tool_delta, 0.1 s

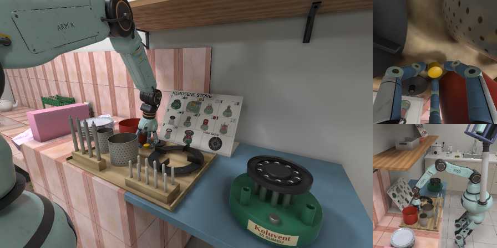R -193 376 798, -15 98 10, -84 -18 51, 43, tips 0 -29 146, 26 14 147, -25 14 147. Base. Camera 406, 0 32 95, 100 -1 0

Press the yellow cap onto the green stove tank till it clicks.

R500500502500500500500t500500499i500500500m500500499 B500500500
